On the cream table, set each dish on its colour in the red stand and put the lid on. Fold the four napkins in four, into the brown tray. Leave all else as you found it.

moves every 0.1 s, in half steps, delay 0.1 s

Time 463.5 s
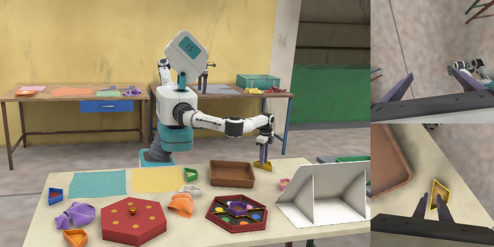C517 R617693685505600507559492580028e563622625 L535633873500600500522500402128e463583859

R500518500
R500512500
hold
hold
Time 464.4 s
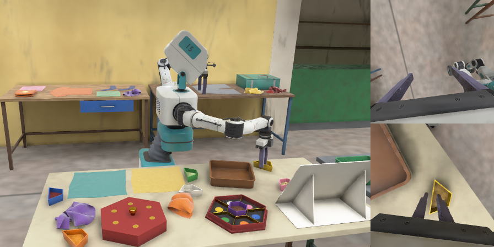C517 R617696685505600507558492581025e563623625 L535633873500600500522500402128e463583859

R500500500500500500492
R500500500499500501492
R500500500499500501492
R500500500500500500495
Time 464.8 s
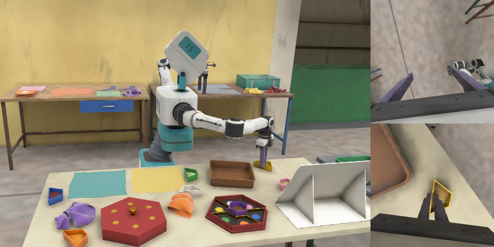C517 R617696685504600506559492581004e563623626 L535633873500600500522500402128e463583859

R500500500501500499497
R500500500500500500497
hold
hold
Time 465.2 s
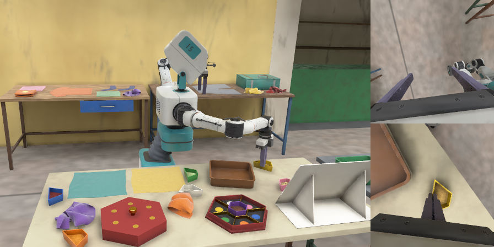C517 R617696685505600506559492581002e563623626 L535633873500600500522500402128e463583859

R500492500
R500484500
R500468500
R499456501
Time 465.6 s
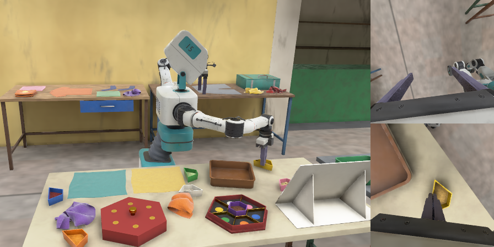C517 R617692685505600506559492581002e563622626 L535633873500600500522500402128e463583859

R499448501
R499448499
R499446499
R499448496500502500500
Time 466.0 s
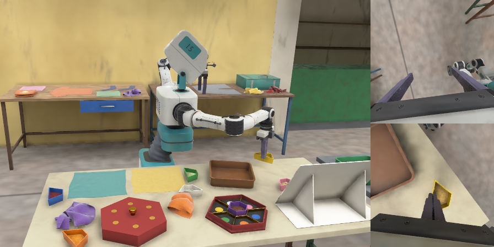C517 R617680685505600506559492581002e563618626 L535633873500600500522500402128e463583859

R491458487501506499500
R481470474500510500500e477486478
R470482456500514500500
R461492443501518501500
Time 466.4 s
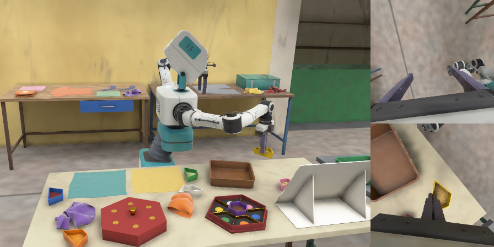C517 R613673679506600506564492576002e558616621 L535633873500600500522500402128e463583859

R456500438501518501500
R456500438500520500500
R456500438499520501500
R454500436499520501500
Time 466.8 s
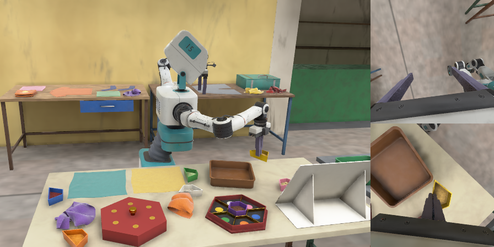C517 R603673666507600506575491566002e545619611 L535633873500600500522500402128e463583859

R454500436500520500500
R454500436500522500500
R456500435500520503500
R457500436500520503500
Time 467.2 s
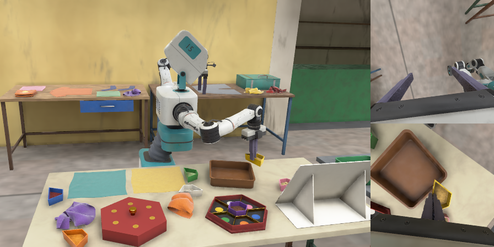C517 R593673651507600505584491553002e530623604 L535633873500600500522500402128e463583859

R456500438499520501500
R454500436499520501500
R454500436500520500500e432526492
R454502436500520500500
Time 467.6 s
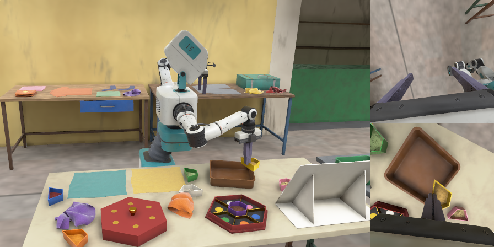C517 R583673637508600504592491539002e514627601 L535633873500600500522500402128e463583859

R456500438499520501500
R456500438499522501500
R454502436500522500500
R454500436500520500500e430496505
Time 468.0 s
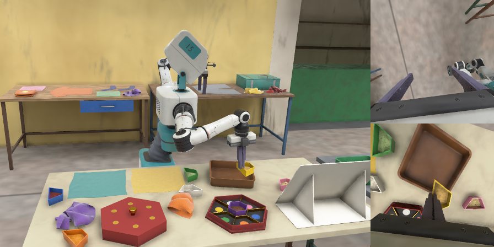C517 R573674623508600503597491524002e500632601 L535633873500600500522500402128e463583859

R454500436499520501500e432478506
R454500436499520501500e436474510
R457500436500520500500e437470512
R456500435500520500500e443474515
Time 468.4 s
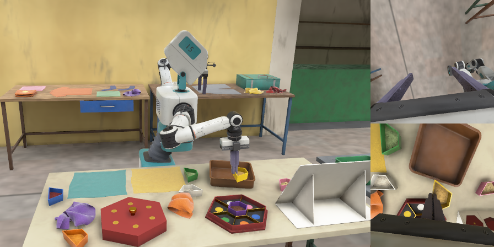C517 R563674609508600502599492509002e485626603 L535633873500600500522500402128e463583859

R454500436499520501500
R457498436497520500500
R454500436500522500500
R454500436500522500500
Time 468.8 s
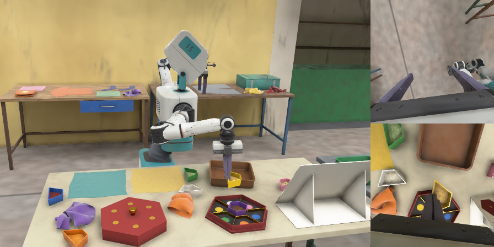C517 R553674595508600500599492493002e476625606 L535633873500600500522500402128e463583859

R454500436499520501500e474502513
R456500438499520501500e476506512
R458502440500520500500
R461508443500518500500
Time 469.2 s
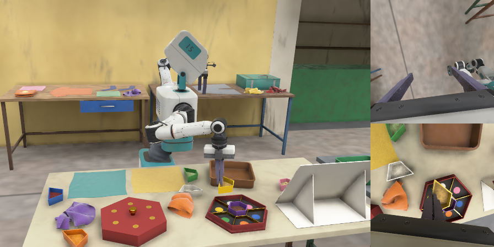C517 R544674581508600499597492478002e470625608 L535633873500600500522500402128e463583859

R472518458497512500500
R483528475497508500500
R492534488
R497538497
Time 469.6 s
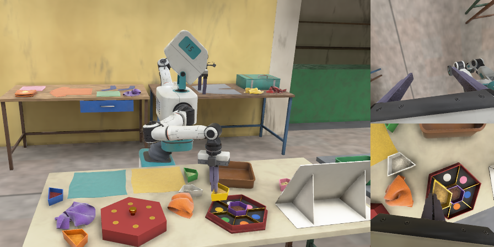C517 R539680574508600498595492471002e468626610 L535633873500600500522500402128e463583859

R500530500e499514501
R500518500
R500508500
hold
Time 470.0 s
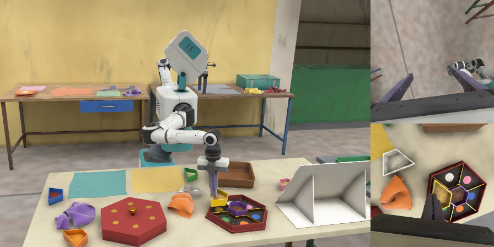C517 R539684574508600498595492471002e467628610 L535633873500600500522500402128e463583859

hold
R500504500
R500508500
R500512500
R500516500
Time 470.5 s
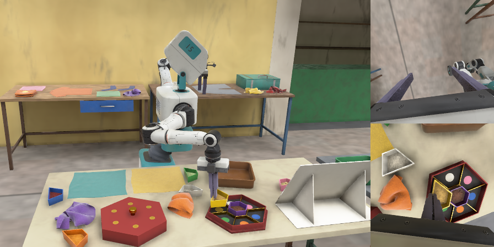C517 R539686574508600498595492471002e467628610 L535633873500600500522500402128e463583859

R500518500
R499518501
R500518500
R500516500
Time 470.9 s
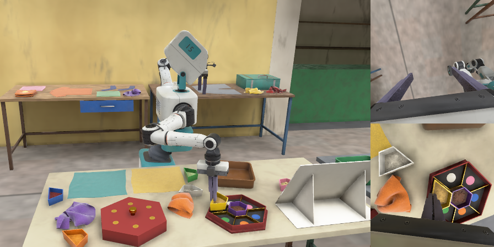C517 R539690574508600497595492471002e467629610 L535633873500600500522500402128e463583859

R500516500
R500514500
R500510500
R500506500
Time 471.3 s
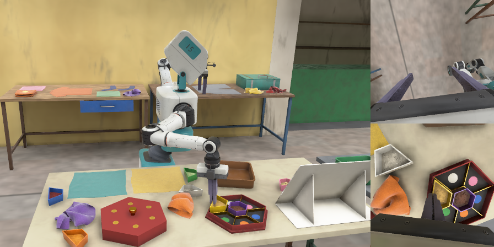C517 R539693574508600498595492471002e467629611 L535633873500600500522500402128e463583859

hold
hold
R500502500501500501522
hold
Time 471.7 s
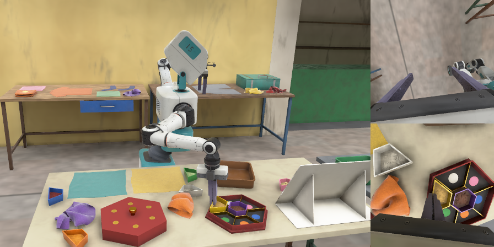C517 R539694574508600498595492471002e467629610 L535633873500600500522500402128e463583859

hold
hold
hold
hold
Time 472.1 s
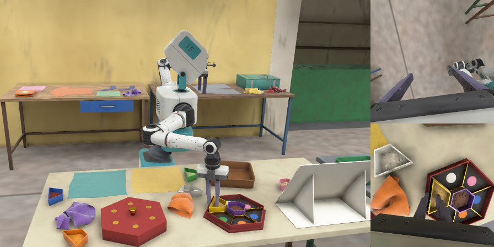C517 R539693575507600498595493471024e467629610 L535633873500600500522500402128e463583859

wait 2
R500496500
R500486500e499506501
R500468500499500499500
R500456500
R504452504500504500500
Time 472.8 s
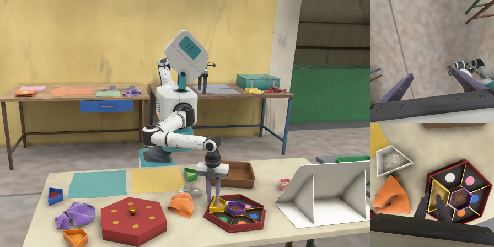C517 R539689574508600497595492471024e467628610 L535633873500600500522500402128e463583859

R511456509500508500500
R521470519501516501500
R530482529504524502500
R538492538506528503500e527498485
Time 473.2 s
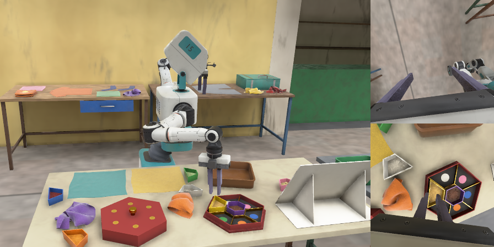C517 R542680578507600498592492462024e470626609 L534633873500600500522500402128e463583859

R539498543504532504500e530502486
R542500545504532504500e535500484
R544498544504532504503e535494484
R542498543504534502500e539496486
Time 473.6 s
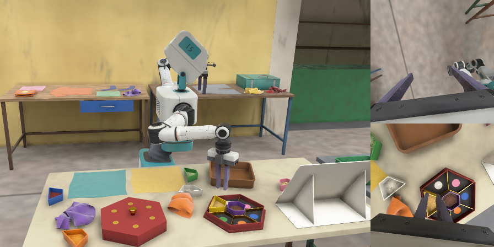C517 R551680587504600499581497442024e478625605 L535633873500600500522500402128e463583859

R541498544504534502500e537498487
R542498545506534503500e542498486
R544498544504534504500
R544498544504534504500
